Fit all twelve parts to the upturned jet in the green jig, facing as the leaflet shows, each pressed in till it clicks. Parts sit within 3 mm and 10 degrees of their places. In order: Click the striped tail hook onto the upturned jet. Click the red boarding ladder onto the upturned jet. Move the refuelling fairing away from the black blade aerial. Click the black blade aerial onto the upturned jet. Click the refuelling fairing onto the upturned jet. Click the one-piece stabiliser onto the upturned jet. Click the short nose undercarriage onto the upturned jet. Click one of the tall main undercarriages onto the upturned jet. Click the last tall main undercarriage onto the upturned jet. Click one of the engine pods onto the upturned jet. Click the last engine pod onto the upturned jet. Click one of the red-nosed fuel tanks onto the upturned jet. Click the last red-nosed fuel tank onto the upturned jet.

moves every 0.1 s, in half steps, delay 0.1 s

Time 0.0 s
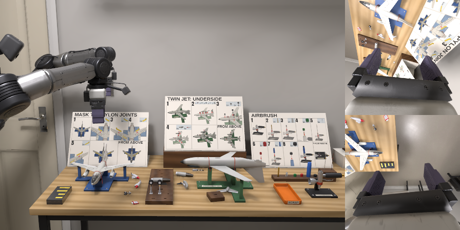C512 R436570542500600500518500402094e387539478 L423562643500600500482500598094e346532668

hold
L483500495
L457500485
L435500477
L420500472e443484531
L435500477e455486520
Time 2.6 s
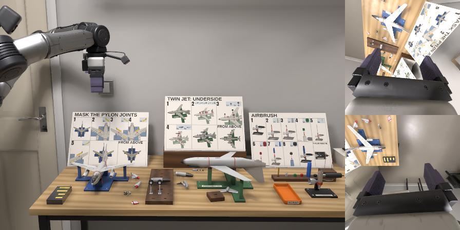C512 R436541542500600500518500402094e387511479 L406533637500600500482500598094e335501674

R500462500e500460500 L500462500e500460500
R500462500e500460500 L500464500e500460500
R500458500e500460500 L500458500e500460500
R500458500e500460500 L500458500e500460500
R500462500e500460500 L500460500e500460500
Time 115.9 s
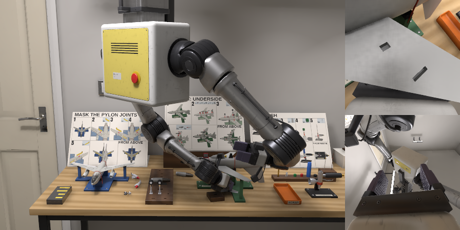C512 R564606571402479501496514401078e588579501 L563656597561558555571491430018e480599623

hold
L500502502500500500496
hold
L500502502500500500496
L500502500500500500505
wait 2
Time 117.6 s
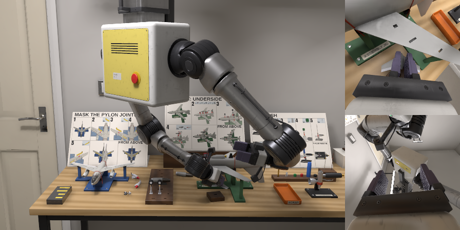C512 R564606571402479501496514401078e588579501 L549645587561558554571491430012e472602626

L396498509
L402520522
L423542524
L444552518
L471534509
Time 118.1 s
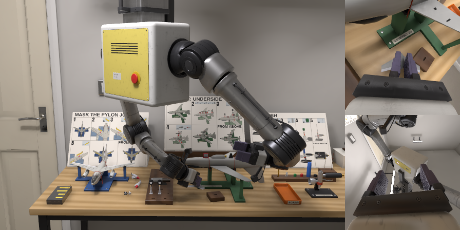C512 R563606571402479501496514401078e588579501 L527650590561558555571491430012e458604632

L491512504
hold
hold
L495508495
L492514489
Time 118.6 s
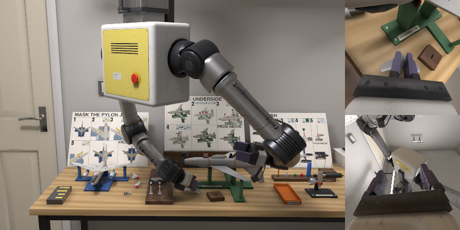C512 R564606571402479501496514401078e588579501 L525654591561558555571491430012e455605632

L494514491
L499510496
L500506500
hold
hold
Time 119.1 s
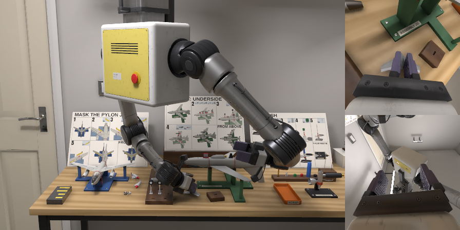C512 R564606571402479501496514401078e588579501 L524656589561558555571491430012e454605631

hold
hold
hold
L498500500
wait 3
R500500500500500500494 L500500500500500500510
hold
hold
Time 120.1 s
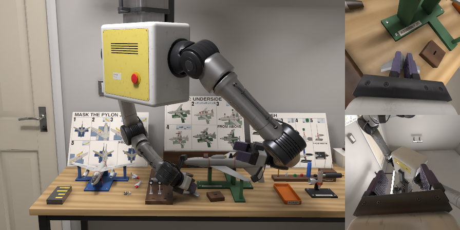C512 R564606571402479501496514401078e588579501 L524656590561558555571491430012e454605631

hold
R500500500500500500494
hold
R500500500500500500494
hold
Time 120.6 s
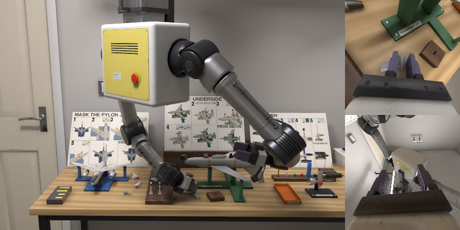C512 R564606571402479501496514401060e588579501 L524656590561558555571491430022e454605631

R500500500500500500494
hold
R500500500500500500494
hold
R500500500500500500494
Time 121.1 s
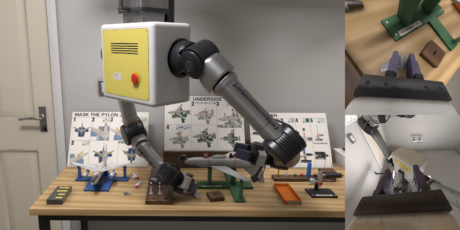C512 R564606571402479501496514401048e588579501 L524656590561558555571491430022e454605631

hold
R500500500500500500494
hold
R500500500500500500494
hold
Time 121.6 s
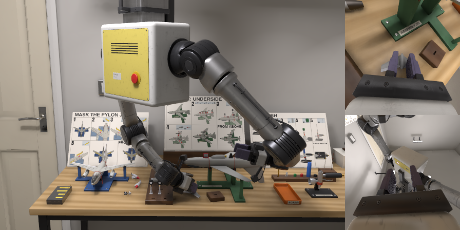C512 R564606571402479501496514401030e588579501 L524656590561558555571491430022e454605631

R500500500500500500495
hold
R499500496502500498500 L497498496
R502504477507500482500 L483484485e498500498
R498508458512502465500 L471464475
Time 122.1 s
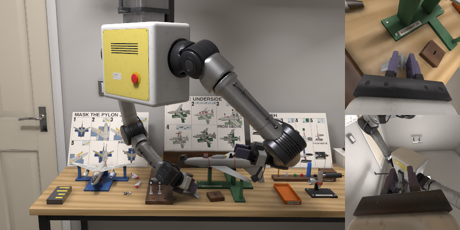C512 R563606571402481501496515401025e588579500 L523655589561558555571491430022e454605631

R476518456518500452500 L471432487
R452532468522498443500 L476406512
R435540491524496439500 L483394542e455494534
R435544510521494437500 L492396556e424498520
R435546520519490438500 L495406572e432494527
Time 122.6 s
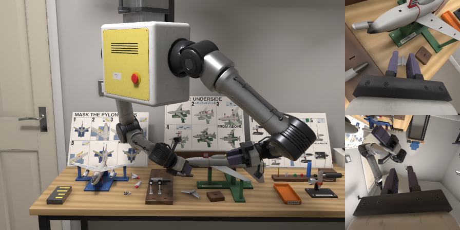C512 R553614563405530500510532406025e590570488 L517633591561558554571491430022e448605636

R438548527520488440500 L500416587
R445548532520486440500 L506426599
R447548534517484438500 L507438604
R448548536515482438500 L508454610
R450548539513480439500 L510466614
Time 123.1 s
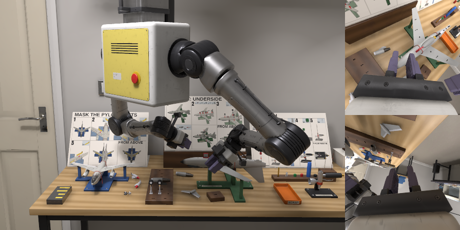C512 R537627571436577499542533415025e588576492 L517613616561558554571491430022e437599651

R455548541511480437500 L511478618
R459548542509478437500 L509492616
R459548542507478438500 L505506607
R461546542503478438500 L502516589
R466540539500478443500e460534607 L501512551
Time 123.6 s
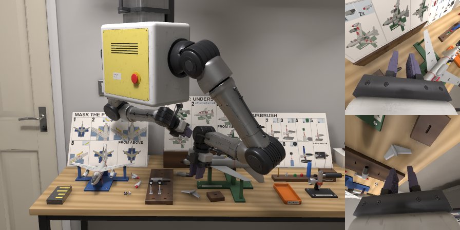C512 R524640582489599499570507429025e577591512 L519611646561558555571491430022e428584671

R473534533499482451500e479514607 L501504516
R487520519499490472500e490502569
R495506505
R500500498500498500500
hold
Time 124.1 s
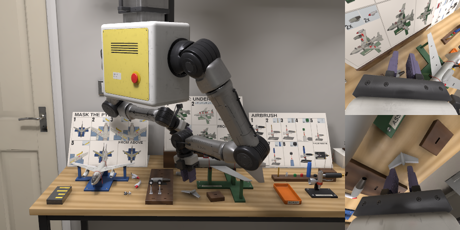C512 R519646588518598498576485437025e571596533 L519612650561558555571491430022e426581674

R500500500500500500500
R502502500500502502500
R506510499502500510500e520490496
R510520498503500518500e536480496 L500500500
R514524499504500522500e534480486
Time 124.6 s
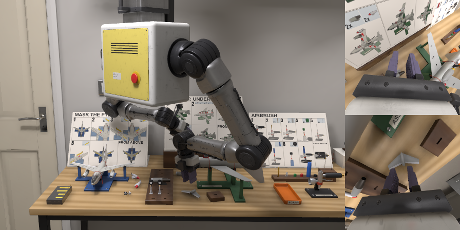C512 R520648587513599500577490437025e573595532 L519612650561558555571491430022e426581674

R512526498504500522500
R506532499
R502538500501500504500
R498534502
R500526500
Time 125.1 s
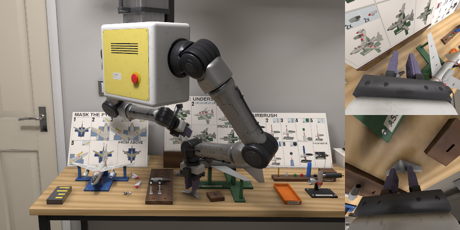C512 R522657587501600502578500437025e577593529 L519612650561558555571491430022e426581674

R502518500
R500512500
R500506500
hold
hold
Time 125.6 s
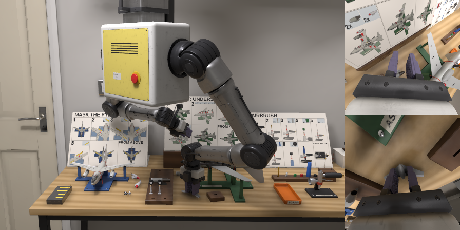C512 R522660587501600502578500437025e576593529 L519612650561558555571491430022e426581674

R500500500500500500475
hold
hold
hold
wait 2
R500496500
